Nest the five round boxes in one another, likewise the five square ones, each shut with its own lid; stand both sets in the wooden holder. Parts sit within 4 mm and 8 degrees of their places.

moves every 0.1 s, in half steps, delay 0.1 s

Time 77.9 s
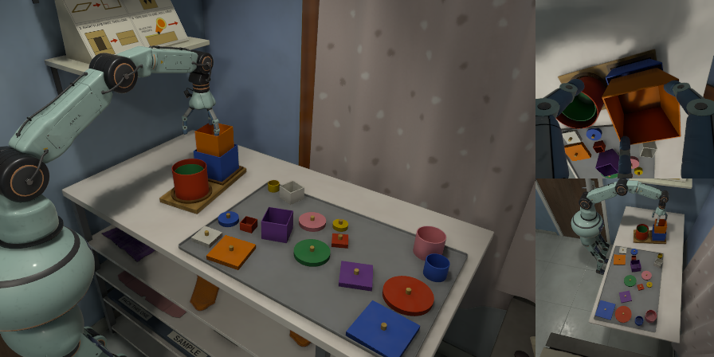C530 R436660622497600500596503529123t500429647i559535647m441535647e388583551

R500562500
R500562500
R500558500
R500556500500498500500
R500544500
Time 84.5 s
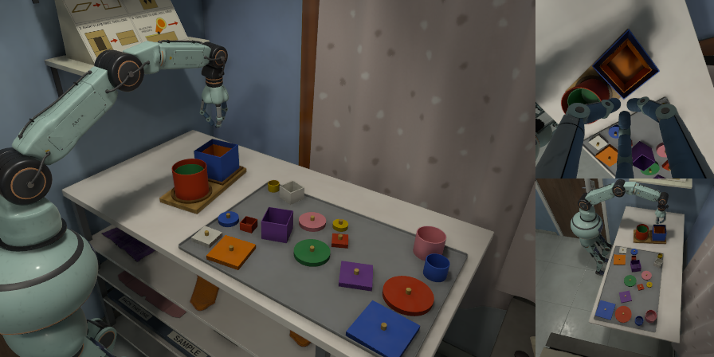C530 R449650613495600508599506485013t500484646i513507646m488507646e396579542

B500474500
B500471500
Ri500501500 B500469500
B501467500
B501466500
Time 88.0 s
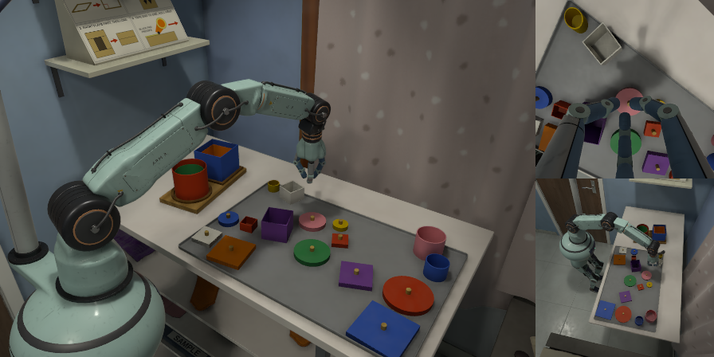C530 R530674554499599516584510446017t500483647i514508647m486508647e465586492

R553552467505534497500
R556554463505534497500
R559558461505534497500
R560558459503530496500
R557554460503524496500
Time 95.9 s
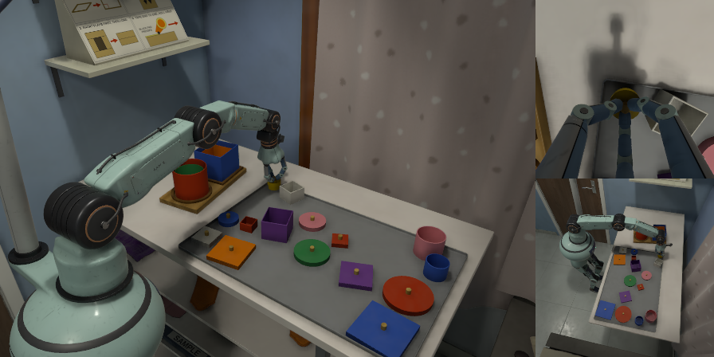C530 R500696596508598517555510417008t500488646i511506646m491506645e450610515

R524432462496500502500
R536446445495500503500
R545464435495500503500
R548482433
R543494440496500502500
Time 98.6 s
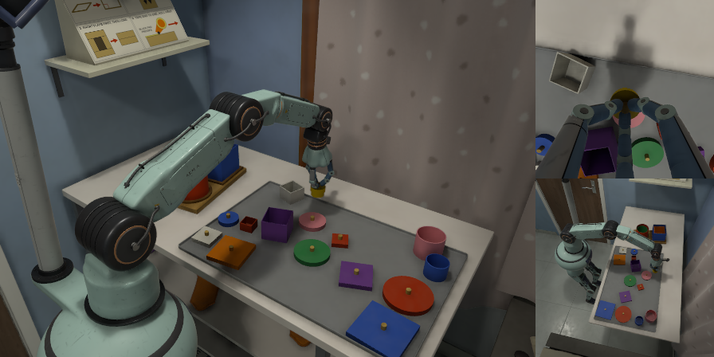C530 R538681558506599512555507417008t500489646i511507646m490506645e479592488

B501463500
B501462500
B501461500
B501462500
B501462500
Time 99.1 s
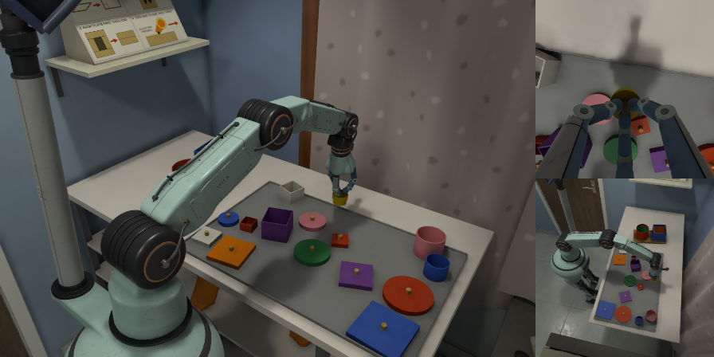C530 R554681547506599513555507417008t500489646i511507646m490506645e496592476

B501463500
B501464500
B500466500
B500468500
B501470500
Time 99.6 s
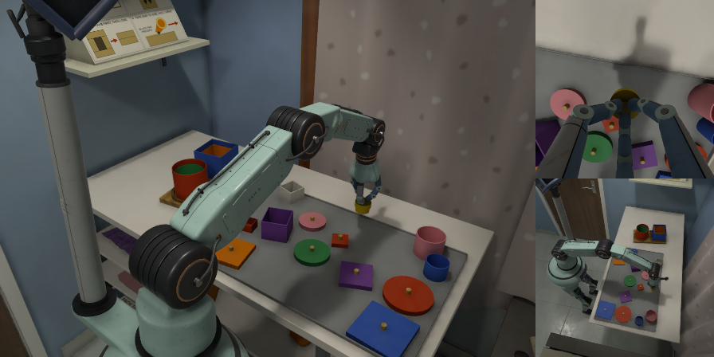C530 R572681534506599513555507417008t500489646i511507646m490506645e512592464

B501472500
B501475500
B501478500
B500481500
B500484500
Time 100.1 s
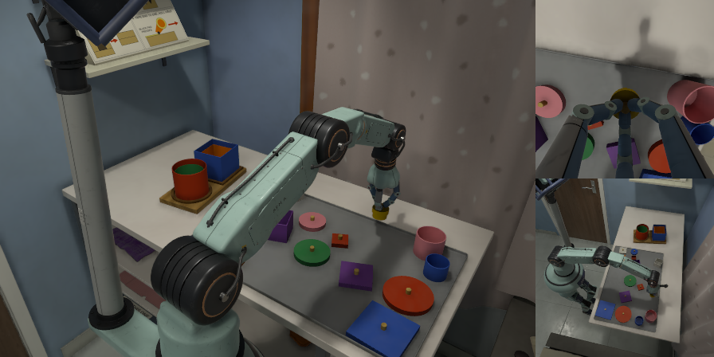C530 R583681526506599513555507417008t500489646i511507646m490506645e524592455

B500488500
B500491500
B500494500
hold
hold
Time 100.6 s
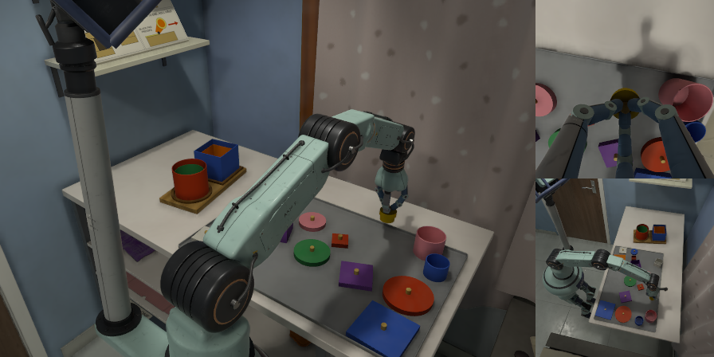C530 R587681522506599513555507417008t500489646i511507646m490506645e529592452

hold
Rt499511494i485491491m516494491
hold
R503498496
R507494488
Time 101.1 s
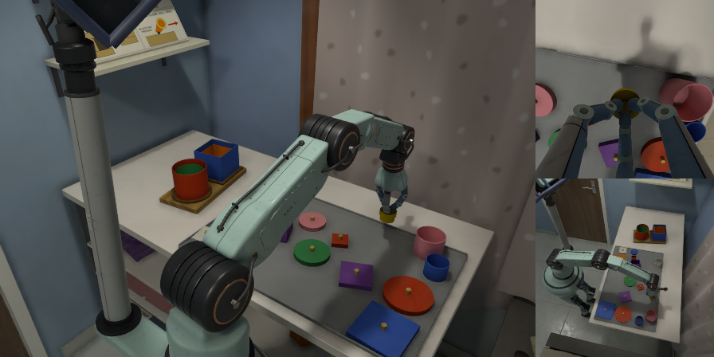C530 R587681522506599512555507417008t500489646i511507646m491506645e529592452

R518490472
R533484447
R546484428498500501500
R552484418497500504500
R556490412495500504500
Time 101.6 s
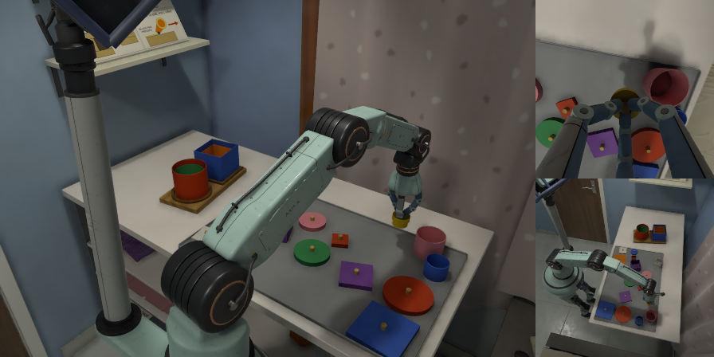C530 R595678509506599512555507417008t500489646i511507646m491506645e532586446

R558498411495500503500
R558510411495500503500
R556520421
R548526433498500501500
R533524453498500501500
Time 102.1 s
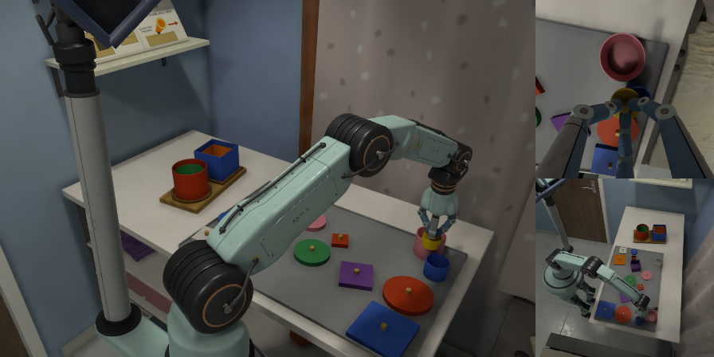C530 R610680486503600509555506417008t500489646i511507646m491506645e541586435

R518516476
R507506492
R502500499
R500500500
hold
R500502500
R498510501
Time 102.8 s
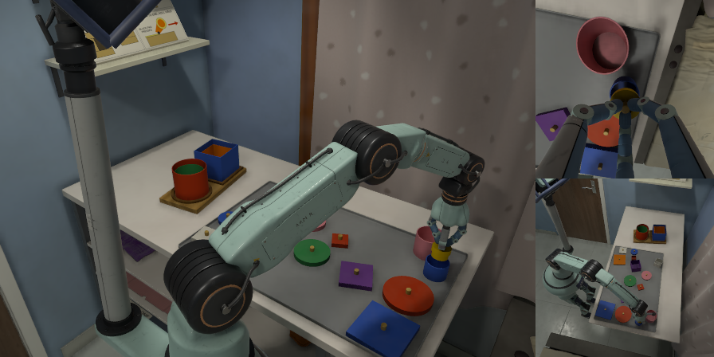C530 R614683481503600508555506416008t500489646i511507646m491506645e544588432

R497520499
R497530499
R498538501
R498548501
R500548500
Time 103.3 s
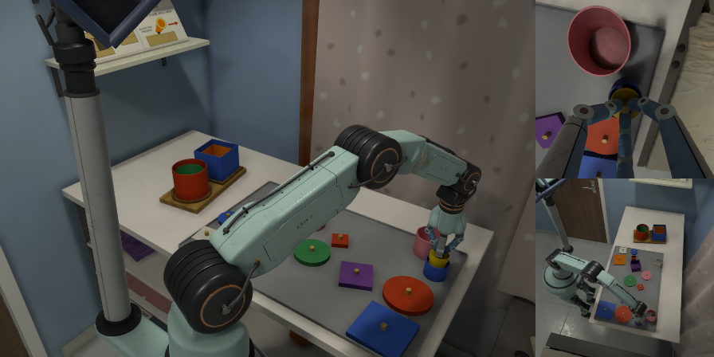C530 R614691481503600508555505416008t500489646i511507646m491506645e545591433

R500538500
R500524500
Rt499510495i483492490m515492491
R500502500
hold
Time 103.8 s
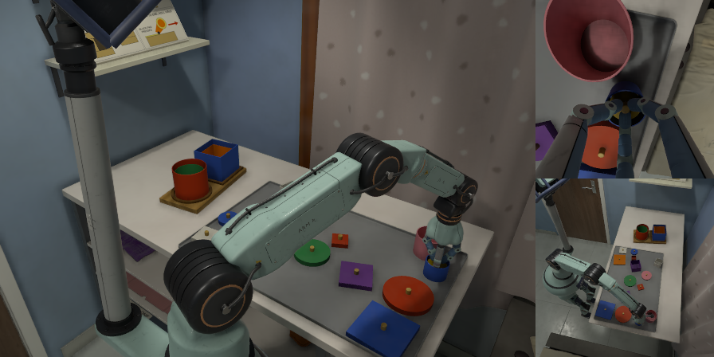C530 R613698481503600508555505416008t500489646i511507646m491506645e546595434

hold
hold
R500502500
R500504500
R500506500
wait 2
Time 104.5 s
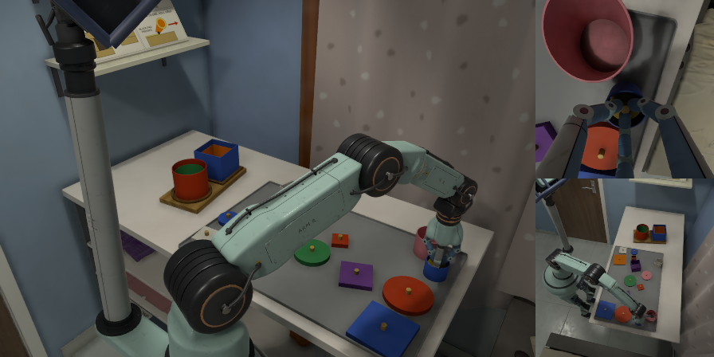C530 R614699481503600508555505416008t500488646i511507646m491506645e546596434

hold
hold
R500502500
hold
hold
Rt500505498i492495496m508497496
Rt500501500i499500500m501500500
Rt500498500i501501500m498501500
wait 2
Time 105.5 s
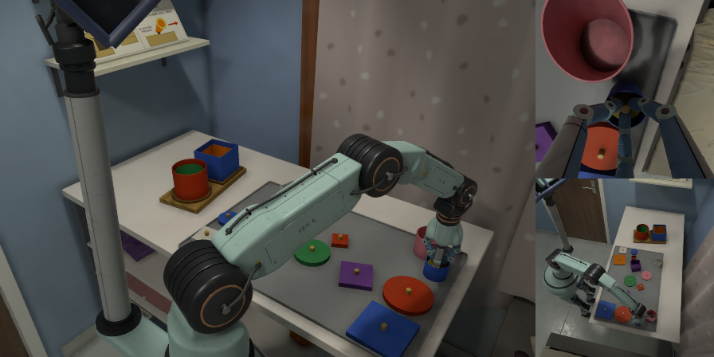C530 R613699481503600508555505416010t500488647i512507647m490506645e546596434

hold
R500500500t500498500i502501500m497501501
R500494500i503502500
R499488498m497502501
R499486498i501501500m499501500
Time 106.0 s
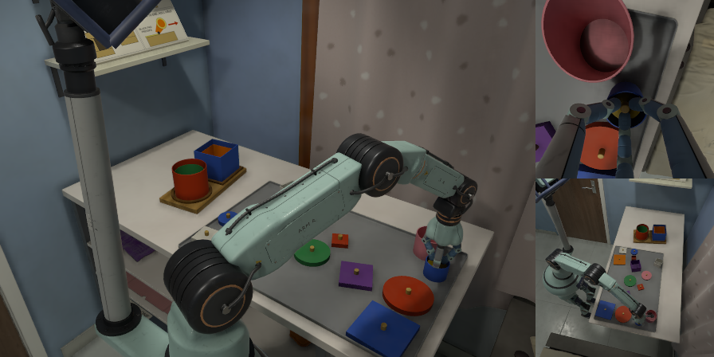C530 R613698481503600508555505416014t500485646i514508646m488507645e546596434

R499490498t500499500m499501500
hold
R500498500t500499500i500499500m499501501
Rt500499500m499501501
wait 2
R500486500
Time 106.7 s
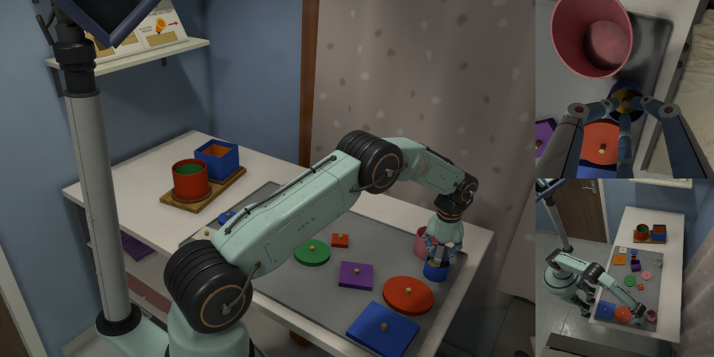C530 R613696481503600508555505416018t500483646i515509646m485509646e546594434

R498474501
R483468506
R462466513
R436464523
R418466532m500499500
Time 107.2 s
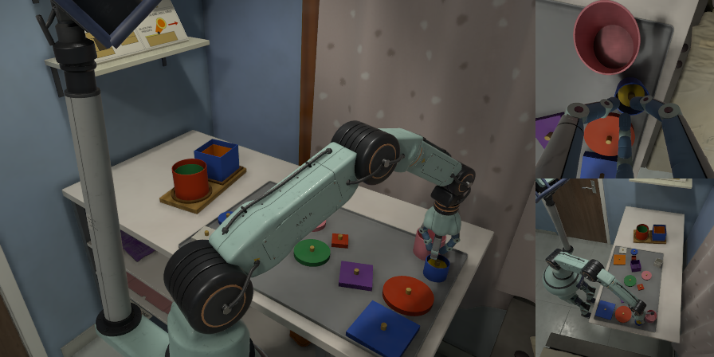C530 R609689482503600509555506416019t500483646i515509646m485509646e543587434

R407470537t500503499i495498498m505497498
R405474538500498500500t500499500i500501500m500499500
R404478540502496499500t500503499i496498498m504498498
R405482542503496501500t500500501i501500501m498501501
R403484543503494501500t500500501i501500501
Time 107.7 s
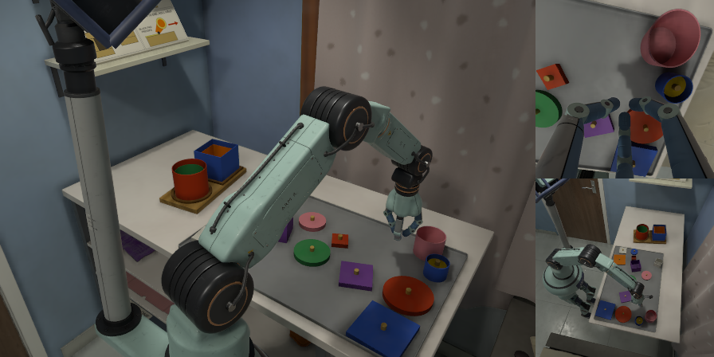C530 R587682491504600509555505417015t500483646i513508646m487507646e528571437

R403486543503494501500
R401488544504494500500
R405492542504494498500
R404496545502494499500
R402498546503494501500
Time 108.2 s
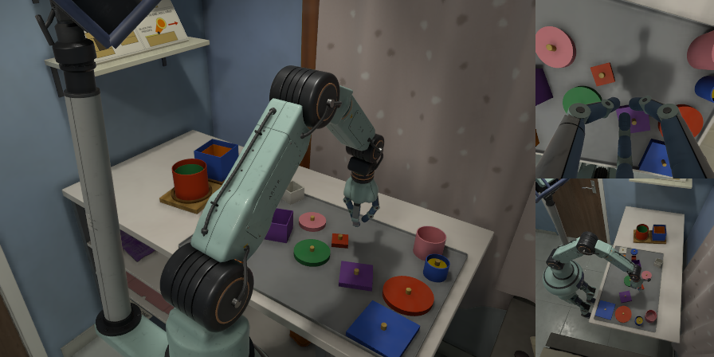C530 R558678504505599512560507420016t500484647i514508646m486508646e514563441

R404500545504494500500
R406502544504494500500
R402506546504492500500
R404508545504492500500
R407510546504494500500
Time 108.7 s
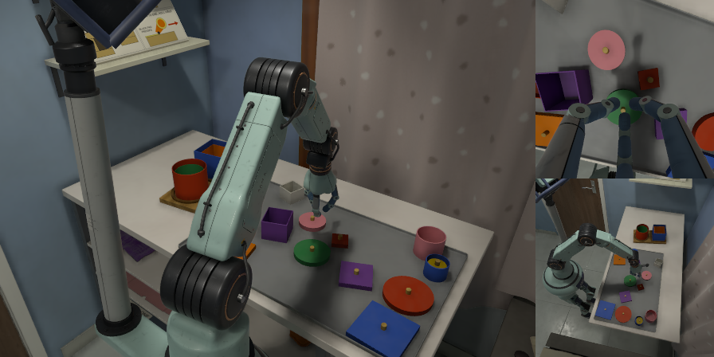C530 R534678515505599515564509424016t500484647i514508646m486508646e501560446

R406512544504494498500
R406516544504494498500
R406518544504494500500
R403522543503494501500
R405522542503494501500
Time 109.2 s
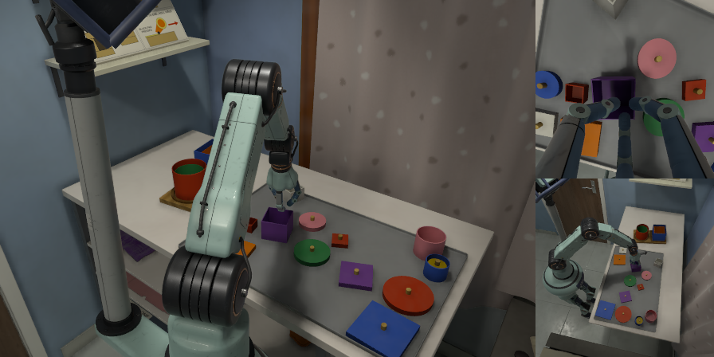C530 R505682529505598519569510429016t500484647i514508646m486508646e490563453

R407526541504494500500
R407528541504494500500
R405532538503494501500
R406534535503496501500
R411534533
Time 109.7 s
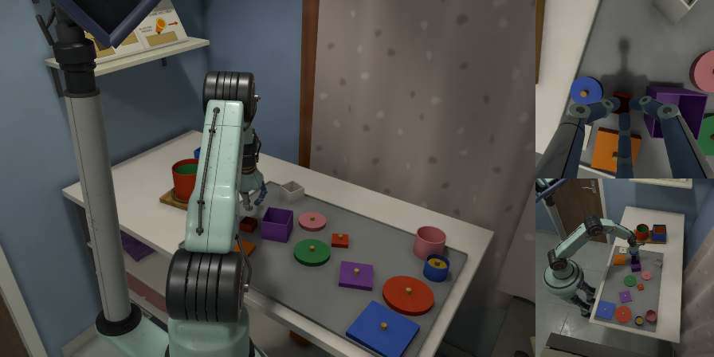C530 R479690540504598521573511433016t500484647i514508646m486508646e477571461

R421534528503498501500
R445526519
R468516513
R485508505
R496502502
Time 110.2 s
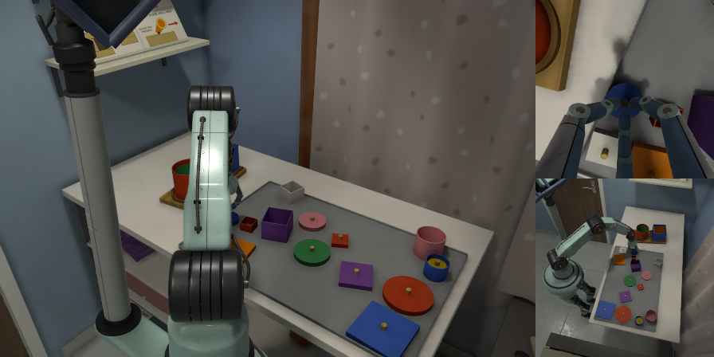C530 R461697547504597522574512434016t500484647i514508646m486508646e468580467

hold
hold
R504508498
R503518496499498498500
R503524496
R504524498
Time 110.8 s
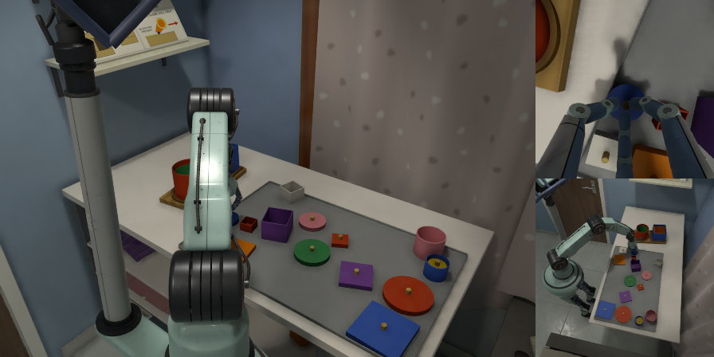C530 R461699547504597522575512434016t500484647i514508646m486508646e468581468

R502520499
R500518500
R500510500
hold
Rm497502502
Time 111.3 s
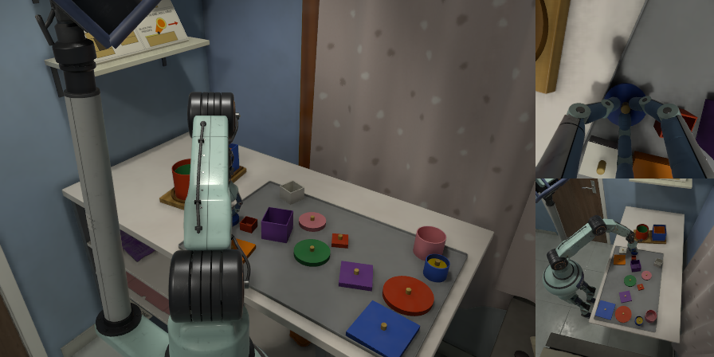C530 R461704546504597522575512435015t500484647i514508646m488507645e468583469

Rm496502503
Rt500505500i496498500m496502502
Rm497502502
Rt500506500i496498500
Rt500501499i499499499m498501501
Rt500505497i493496496m505498498
Rt500510494i487492492m511494495
Rt500513493i483490489m514492492
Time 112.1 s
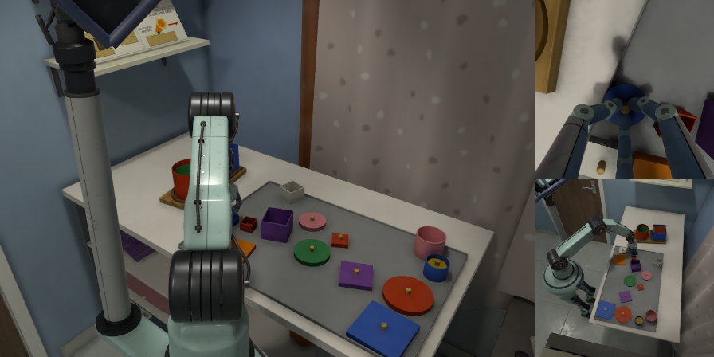C530 R461704546504597522575512435010t500488647i512507647m488507645e468583469

Ri484491490m512493493
hold
hold
R500488500
R504472498
R517450494t500508496i489494494m508496496
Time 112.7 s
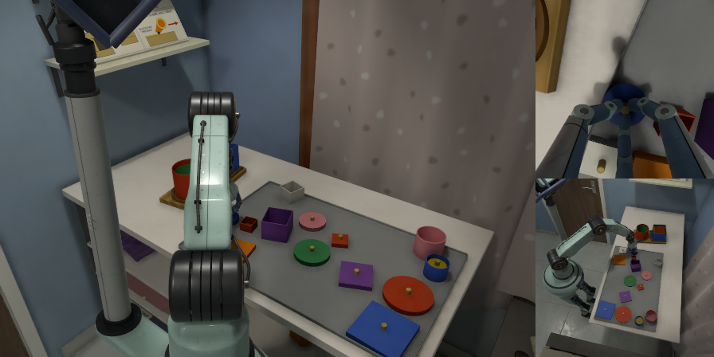C530 R461702546504597522575512435008t500489646i511507646m490506644e468583469

R535436486
R557434476500502500500
R576444469498506501500i489493494
R587454464498510501500
R592462461499512498500
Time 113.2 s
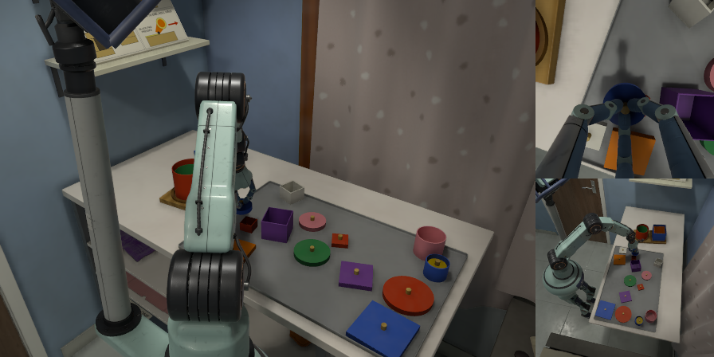C530 R473688542504597522574512433008t500489646i511507646m489506645e474570461

R593472459499512498500
R594478456500514500500m509496495
R592484457500516500500
R597488457499518498500
R594494456497518499500
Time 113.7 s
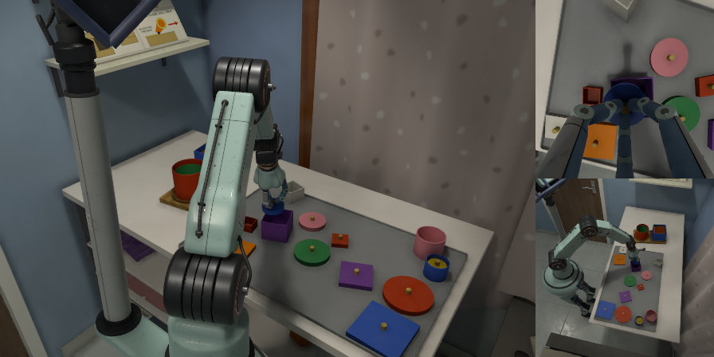C530 R502680529507597522563512423008t500489646i511507646m489506645e486561452

R594496456498518501500
R596500455499518498500
R597500457499520498500
R596502455500520500500m510496495
R594506456500520500500m509496496
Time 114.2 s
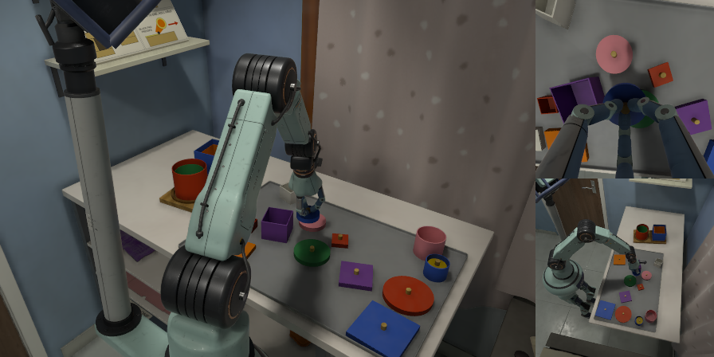C530 R528680517511597520548512413008t500489646i511507646m489506645e497558446

R594508456499520498500
R595508458499520498500m510495495
R597508457499520498500m509496495
R595508458499520498500
R597508457499520498500
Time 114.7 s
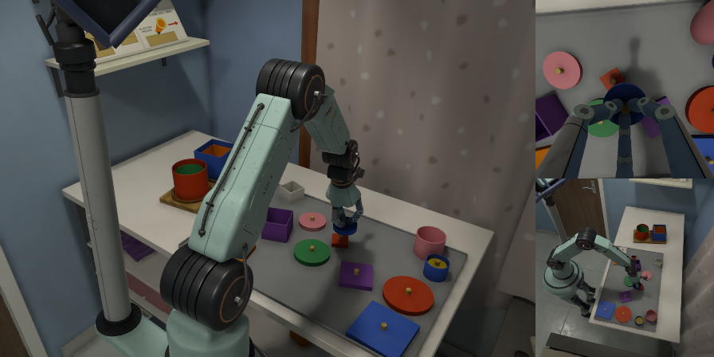C530 R554682504515597517531512406008t500489646i511507646m489506645e509560441

R595510458499518498500m510495494
R596510460500516500500m509496495
R598512459500516500500
R598510459499514498500t500507497
R596510460499514498500t500508496m510495494
